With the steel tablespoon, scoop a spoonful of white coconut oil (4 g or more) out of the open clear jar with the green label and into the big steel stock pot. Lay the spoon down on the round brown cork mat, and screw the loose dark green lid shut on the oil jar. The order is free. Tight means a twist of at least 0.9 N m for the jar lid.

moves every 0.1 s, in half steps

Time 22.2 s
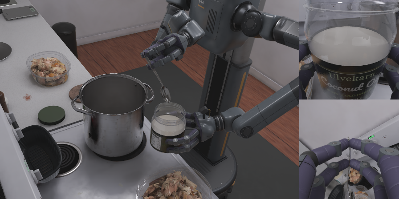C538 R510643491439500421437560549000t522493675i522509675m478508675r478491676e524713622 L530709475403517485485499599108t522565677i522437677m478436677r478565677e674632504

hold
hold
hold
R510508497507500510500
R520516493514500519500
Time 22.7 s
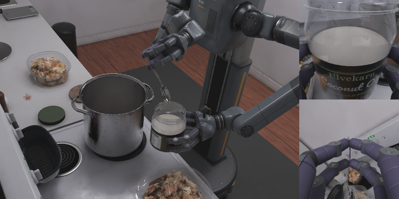C538 R511643490439500421435557550000t522493675i522509675m478508675r478491676e524713622 L530709474403517485485499599108t522565677i522437677m478436677r478565677e674631504

R524530489518500524500
R526544485520500527500
R527556482522500529500
R526564485519500526500e482494506
R518570491511500514500t500518491e488504514
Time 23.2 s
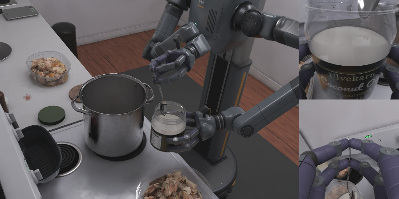C538 R518656486439500421424529559000t522493675i522509675m478508675r478491676e520712623 L530709474403517485485499599108t522565677i522437677m478436677r478565677e674631504

R508574497
R501572502495498494500 Lt500476499i500543494m500544494r500455494
R499566506489498486500 Lt500472498
R496548508483500478500
R494526509480500473500
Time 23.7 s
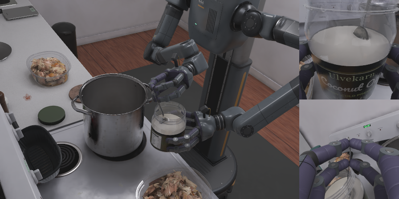C538 R518674485439500421427539556000t522493675i522509675m478508675r478491676e523718631 L530709475403517485485500599107t522564677i522438677m478436676r478564676e674631504

R492514509478500471500e518512511
R493510508478500471500e519510508
R493502508477500470500e525510504
R496494508477502470500e527510500
R491480512478502471500 Lt500472498i500544494m500545494r500455494
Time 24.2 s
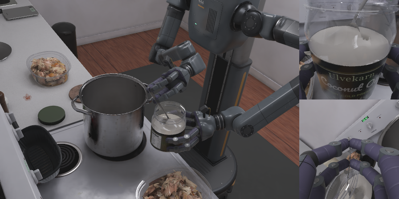C538 R516675487439501421443569545000t522493675i522509675m478508675r478492676e530721634 L530709474403517485485500599106t522563676i522438677m478436676r478564676e674631504

R482466516477500472500
R475458524477500472500
R472452526480500473500
R477454522484500479500
R484462515489500488500
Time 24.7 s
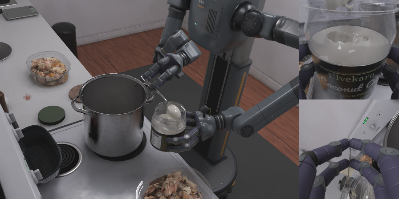C538 R510664492439501421462588530000t522493675i522509675m478508675r478492676e534723634 L530709475403517485485500599106t522563676i522438677m478436676r478564676e674631504

R490470510492500493500
R492476509494502495500
R496486508
R499496506499500498500
hold
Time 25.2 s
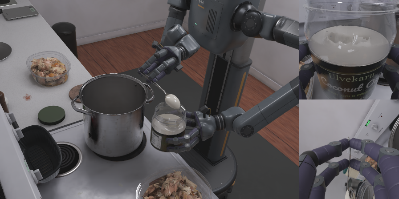C538 R508659493439500421466590526000t522493675i522509675m478508675r478492676e534722633 L530709474403517485485499599106t522563676i522438677m478436676r478564676e674631504

hold
R501500502
hold
R502498503
hold
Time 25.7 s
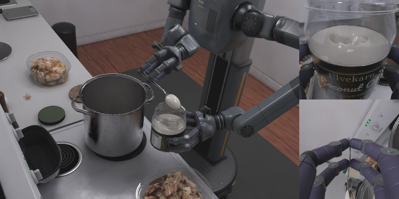C538 R508658493439500421466590526000t522493675i522509675m478508675r478492676e534722633 L530709474403517485485499599106t522563676i522438677m478436676r478564676e674631504

hold
hold
hold
Rt501518490m499480490r499517492
hold
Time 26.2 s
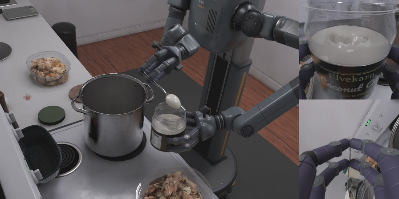C538 R508658493439500421466590526000t522493675i522509675m478508675r478492676e534722633 L530709474403517485485499599106t522563676i522438677m478436676r478564676e674631504

hold
hold
R479496518502502503500
R455490536506504508500
R433486550510506510500
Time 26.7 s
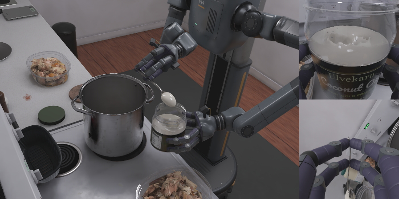C538 R504657497438500422464589529000t523494675i522509675m478508675r478492676e531722635 L530709474403517485485499599106t522563676i522438677m478436676r478564676e674631504

R422484559512508513500e448494527
R418484561512510516500e441490532
R418484561512510516500
R423490558517508520500
R434498549521508524500
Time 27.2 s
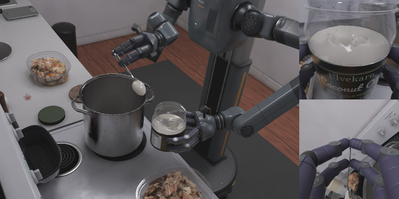C538 R481653513432500427454577544000t523494675i522509675m478508675r478492676e516721646 L530709474403517485485499599106t522563676i522438677m478436676r478564676e674631504

R466518525524504529500
R506536498527498532500
R534548479528494534500
R549552468530492533500
R554554465530492533500
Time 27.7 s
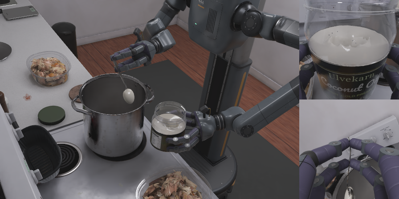C538 R483663511434499425433546559000t523494675i522509675m478508675r478492676e508718653 L530709474403517485485499599106t522563676i522438677m478436676r478564676e674631504

R554554465530492533500
R552554463528492531500
R553548460526492528500
R544532459516494518500
R532518463507498510500
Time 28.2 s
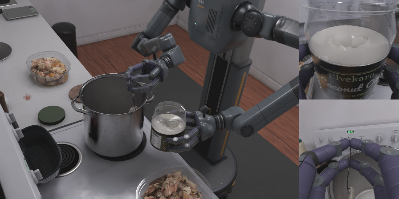C538 R497676500438500421422511561000t523494675i522509675m478508675r478492676e506715648 L530709475403517485485500599106t522563676i522438677m478436676r478564676e674631504

R518508464502498503500e501490464
R501504464
R492500466
R486498468
R478494474
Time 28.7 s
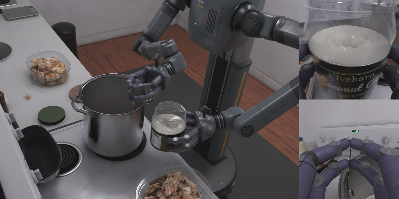C538 R497677489439500421421509561000t523493675i522509675m478508675r478492676e507713639 L530709475403517485485500599106t522563676i522438677m478436676r478564676e674631504

R470490480
R465490486
R464492492
R461490502497500500500
R463488510498500497500
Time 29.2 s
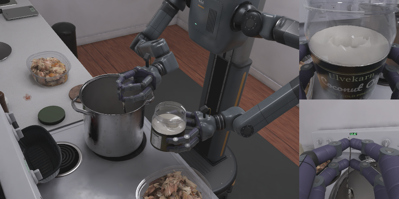C538 R487674485439500421421510561000t523494675i522509675m478508675r478492676e504710637 L530709474403517485485499599106t522563676i522438677m478436676r478564676e674631504

R465488514496500495500
R470488513
R482496509
hold
hold
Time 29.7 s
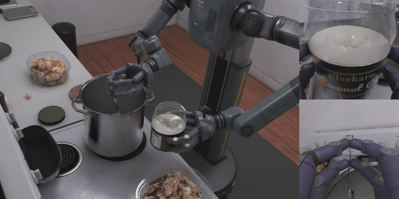C538 R481672487439500421421512561000t523494675i522509675m478508675r478492676e502709640 L530709475403517485485500599106t522563676i522438677m478436676r478564676e674631504

hold
hold
hold
hold
hold
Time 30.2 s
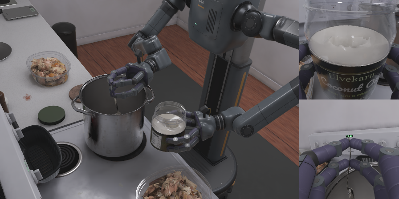C538 R481672487439500421421512561000t523494675i522509675m478508675r478492676e502709640 L530709475403517485485499599106t522563676i522438677m478436676r478564676e674631504

hold
R493486520494500495500
R484472542486498491500
R475458564479498488500e483504548
R469446578474498485500e485506556
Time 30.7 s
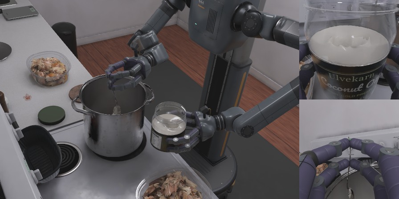C538 R478666495439496420422523558000t523494675i522509675m478508675r478492676e500711646 L530709474403517485485499599106t522563676i522438677m478436676r478564676e674631504

R465440586472498483500
R466442585471496484500
R476456571474490492500e475492574
R482474553477484502500e448462584
R482482546479480508500e446450588
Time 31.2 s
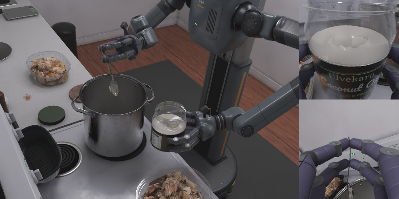C538 R470652515446482418421543543000t523494675i522509675m478508675r478492676e494709667 L530709474403517485485499599106t522563676i522438677m478436676r478564676e674631504

R486490538481472514500e460454587
R490498527483462520500t499517490i500477488r500516493e468454581
R490502510490456517500e456434565
R485498496501454512500e440406543
R483496490509460506500e434390525
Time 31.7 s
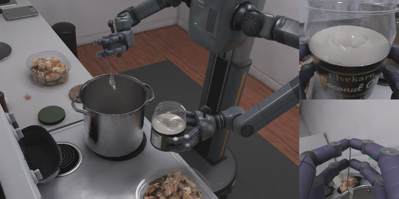C538 R468650519481468407406534508000t522494675i522509675m478508675r478491676e482693687 L530709475403517485485500599106t522563676i522438677m478436676r478564676e674631504

R482496489513470500500e440386513
R483496488513476498500
R486496488513478498500
R488498487516480498500
R486498485518482494500
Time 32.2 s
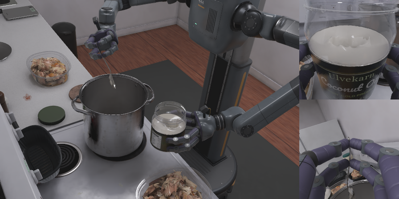C538 R465650515503479402407536489000t522494675i522509675m478508675r478491676e471668687 L530709475403517485485500599106t522563676i522438677m478436676r478564676e674631504

R486500485518484494500
R490502483518486494500
R491502482520486493500
R489502478526486491500e488416471
R487506472529486488500e493418460
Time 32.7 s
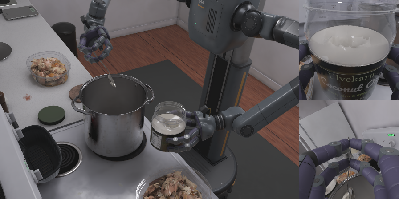C538 R461651509517497401413546484000t522494675i522509675m478508675r478491676e466648681 L530709475403517485485500599106t522563676i522438677m478436676r478564676e674632504

R487508470532486486500e496422451
R484510465540486483500e501422442
R484518462546488481500e504432425
R482522463547492480500e507450420
R483528468550496480500e512464419
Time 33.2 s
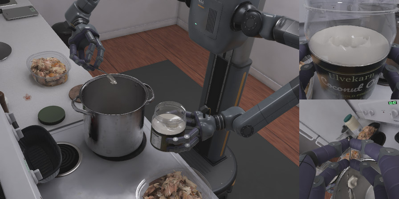C538 R457656499531529410424565494000t522494675i522509675m478508675r478491676e466632663 L530709475403517485485500599106t522563676i522438677m478436676r478564676e674631504

R487532472550500480500e516470418
R488534477551504482500e522468413
R488538481551506482500e530470410
R488538481548508484500e537472402
R490536483545508486500e543486400
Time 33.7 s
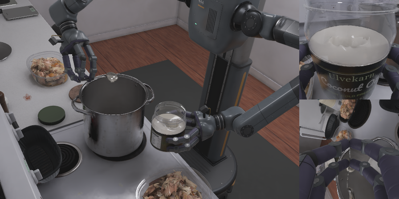C538 R453667493538562431438572530000t522494675i522509675m478508675r478491676e473625638 L530709475403517485485500599106t522563676i522438677m478436676r478564676e674631504

R492532486542508489500e547504400
R493530490534506489500e552516403
R494522492527504492500e558516411
R495516496518504494500e555512426
R500510500e531506462
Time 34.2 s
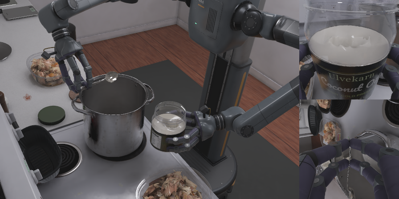C538 R451674491542576450446565554000t522494675i522509675m478508675r478491676e487629613 L530709474403517485485500599106t522563676i522438677m478436676r478564676e674631504

Re508500491
R499498506501500502500
hold
hold
hold
